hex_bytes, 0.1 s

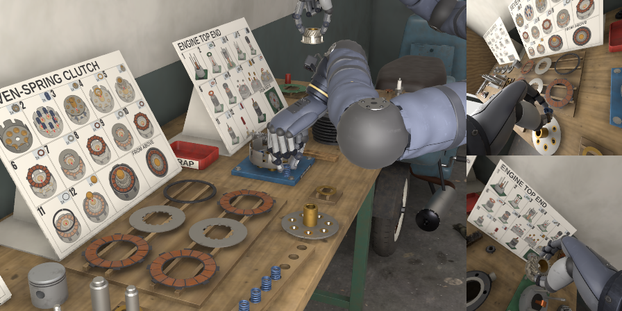R 211 268 1565, 0 100 0, -93 0 36, 38, tips 15 19 124, 24 72 125, 6 73 125, -10 43 56, -22 42 51. L 101 431 1027, 0 100 1, 94 -1 34, 4, tips 16 -33 124, 16 -59 125, 7 -45 63, -10 -42 56, -22 -42 51. Base. Camera 532, 0 37 93, 100 0 0

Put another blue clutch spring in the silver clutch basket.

800800800800800800C0F80080080080080080080080080080080080080080080090E88A7EF7FE7FD78BFFF800800800800800800800800800800800800800800800800800800
